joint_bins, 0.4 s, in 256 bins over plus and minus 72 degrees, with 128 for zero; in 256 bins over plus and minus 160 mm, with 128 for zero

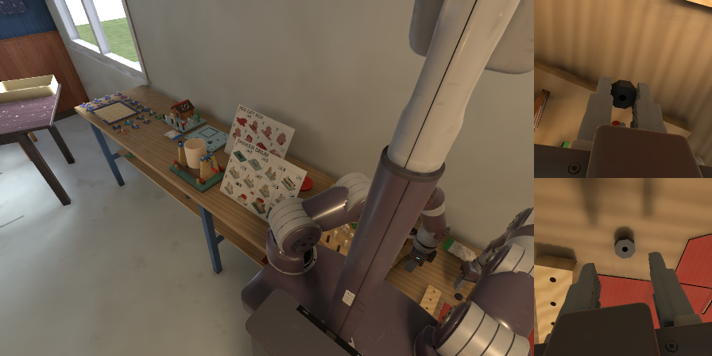R joints 8 77 5 71 0 28 -30, 531 -252 69, 0 0 -100, 38 -93 0, 48. L joints -32 72 11 65 0 33 -55, 475 -70 92, -1 0 -100, -100 -4 1, 22. Torso joints 919. Base. Camera -288 -32 993, 57 50 -65, 66 -75 0

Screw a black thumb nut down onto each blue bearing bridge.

128 131 128 125 128 128 130 130 128 128 128 128 128 128 128 1 128 128 128 128
